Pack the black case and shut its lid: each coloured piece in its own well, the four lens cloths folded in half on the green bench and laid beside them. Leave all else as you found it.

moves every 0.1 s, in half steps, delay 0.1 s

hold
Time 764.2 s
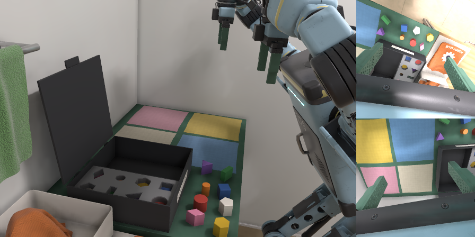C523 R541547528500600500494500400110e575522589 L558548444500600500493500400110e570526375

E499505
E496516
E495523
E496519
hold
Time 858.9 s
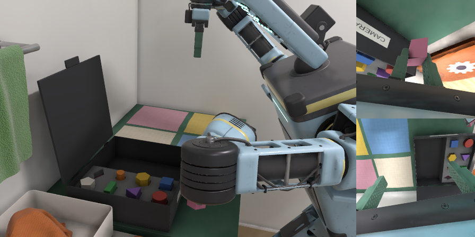C523 R517547495500600500494500400110e552521557 L519630427456588485533500405025e517566364

L479446510500506500500
L471460512500516500500e509468487
L467474515500524500500
L465484517500530500500
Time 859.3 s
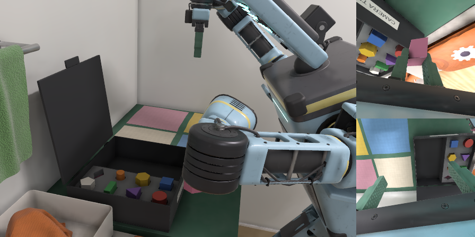C523 R517547495500600500494500400110e552521557 L514619429455588488525500403025e518560362

L461492519500532500500
L459498519500532500500
L458500521500532500500
L456502521500532500500
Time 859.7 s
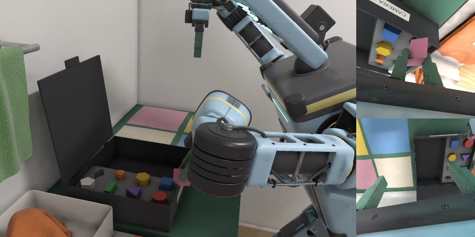C523 R517547495500600500494500400110e552521557 L506618433453589499502500400025e520560358

L456502521500532502500
L456502521500532502500e505498488
L456502521500532500500e503500492
L456500521500532500500e502506496
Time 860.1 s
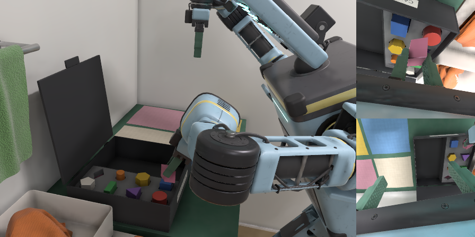C523 R517547495500600501494501400110e552521557 L496618437454588510478500402025e521561355

L458502521500532500500e500512498
L456498523502532500500e500506500
L458502521502532500500e500504500
L460502521500532500500e498506502
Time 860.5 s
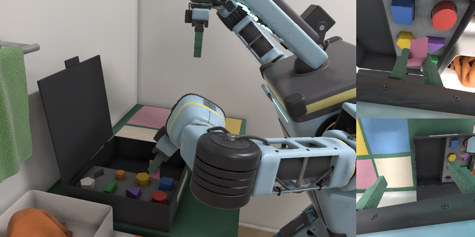C523 R517547495500600500494500400110e552521557 L487618442458588521456500410025e521562355

L458502521500532500500
L458502521500532500500
L458502521500532500500
L458500521500532502500
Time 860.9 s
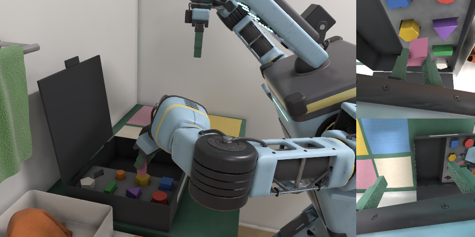C523 R517547495500600500494501400110e552521557 L478618446464589530436500423025e519565357

L458500521500532502500
L460502521500532500500
L459502519500532500500
L459502519500532500500
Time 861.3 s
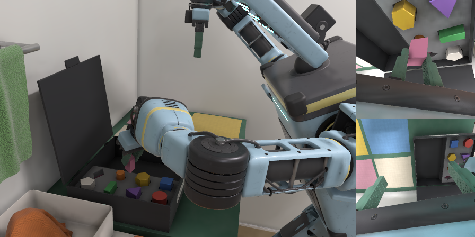C523 R517547495500600501494501400110e552521557 L469619451472588538420500440025e517568362

L457502519500532500500
L458502521500532500500
L458502521500530502500
L457504519500528502500e488508553
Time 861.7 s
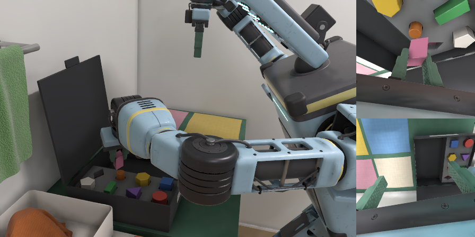C523 R517547495500600501494501400110e552521557 L459619455482588543408501461025e515572371

L449508520500518500500
L443514520
L451526518
L463530513
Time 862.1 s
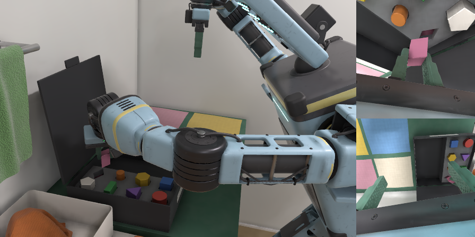C523 R517547495500600501494501400110e552521557 L448621459487588545404501471025e513574385

L480530506
L494524500
L498514498
L500506500
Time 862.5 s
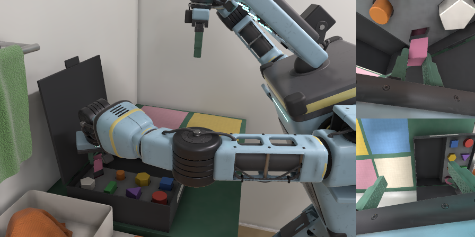C523 R517547495500600500494501400110e552521557 L445627460487588545404500471025e513577388

hold
hold
hold
L500502500
L500504500
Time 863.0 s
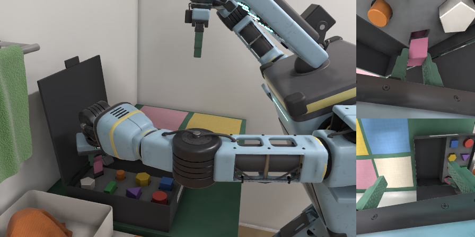C523 R517547495500600500494500400110e552521557 L445627460487588545404500471025e513578389

L500506502
L498508502
L498510502
L500510502
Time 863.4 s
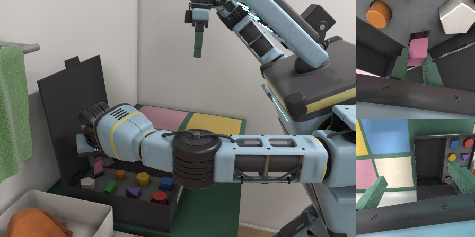C523 R517547495500600500494500400110e552521557 L444629461487588545404500471025e513579389

L500510500
L500510500
L500510500
L500500500
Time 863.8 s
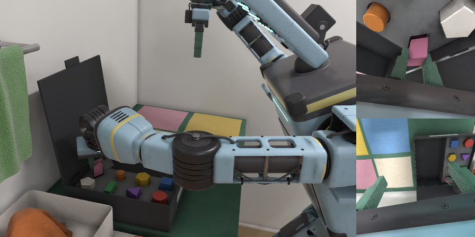C523 R517547495500600500494500400110e552521557 L444630461486588545404500471025e513579389

hold
hold
hold
hold
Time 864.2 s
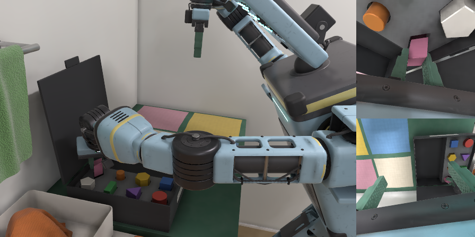C523 R517547495500600500494500400110e552521557 L444630461487588545404500471025e513579390

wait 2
L500500498
L500502498
L500504498
L500508500
L500510500
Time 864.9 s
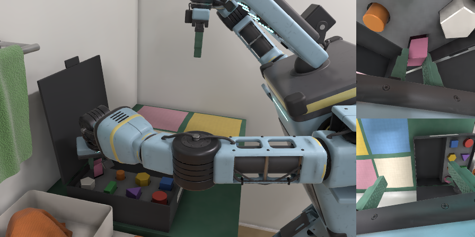C523 R517547495500600500494500400110e552521557 L444630461486588545404500471025e513580389

L500500500
hold
hold
hold
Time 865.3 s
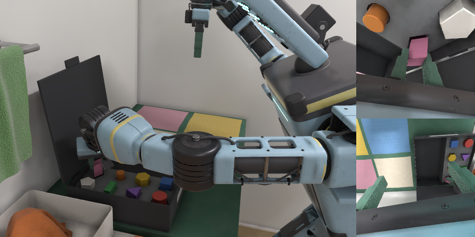C523 R517547495500600500494500400110e552521557 L444630461487588545404500471025e513580389

hold
hold
hold
hold
hold
hold
hold
L500502500
L500504500
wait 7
L498502500
L498500498
L500498498
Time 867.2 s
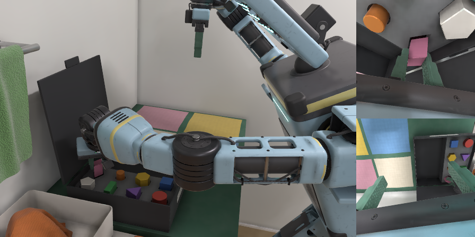C523 R517547495500600500494500400110e552521557 L444631461487588545404501471025e513580389

L500498498
L502500498
L502504498
L500506500
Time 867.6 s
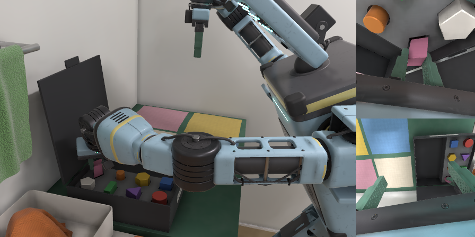C523 R517547495500600500494500400110e552521557 L445631460486588545404500471025e513580388

L500508500
L500508502
L500508500
L500508500
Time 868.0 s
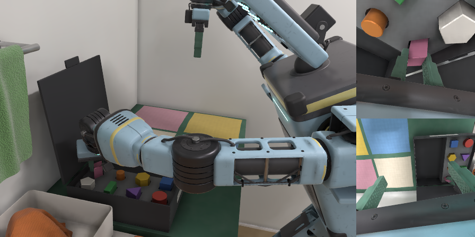C523 R517547495500600500494500400110e552521557 L445632460487588545404500471025e513581389

L500508500
L500508500
L500506500
L500508500
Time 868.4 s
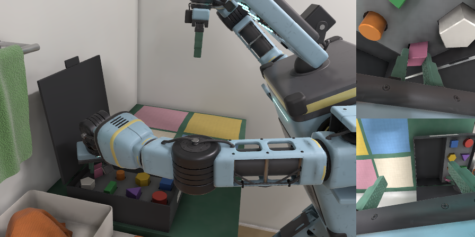C523 R517547495500600500494500400110e552521557 L445634460487588545404500471025e513582389

L500508500
L500508500
L500508500
L500508500
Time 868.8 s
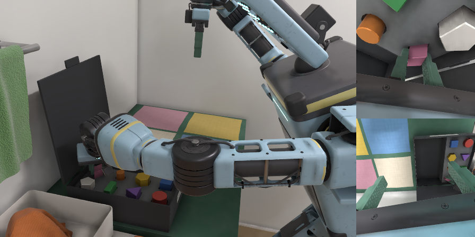C523 R517547495500600500494500400110e552521557 L445635460486588545404500471025e513582389

L500500500
hold
hold
hold
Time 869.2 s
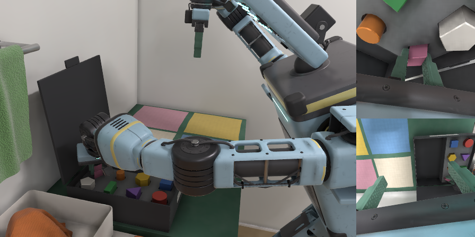C523 R517547495500600500494500400110e552521557 L445635460487588545404500471025e513582389

hold
hold
L500500500500500500510
L500500500500500500509
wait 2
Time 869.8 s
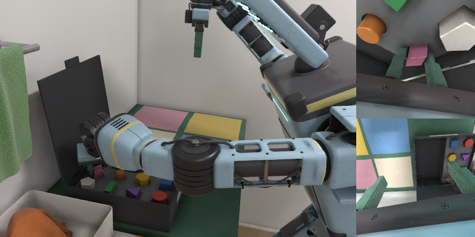C523 R517547495500600500494500400110e552521557 L445635460487588545404500471034e513582389

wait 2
R502508500 L500486500
R504516500500498500500 L502468500
R504526498500496500500 L508450499
R506534498500496500500 L512442501498498500526
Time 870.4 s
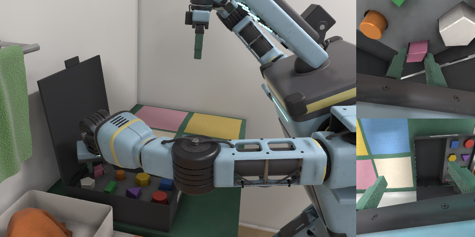C523 R518550495500600500495500400110e551523558 L445631460486588545404500471034e513579387

R506540498500496500500 L514456503498488496500
R508540499500494500500 L517476507496480494500
R508542499500494500500e499512512 L521492510495476492500
R508540497500496500500 L523496512495474492500
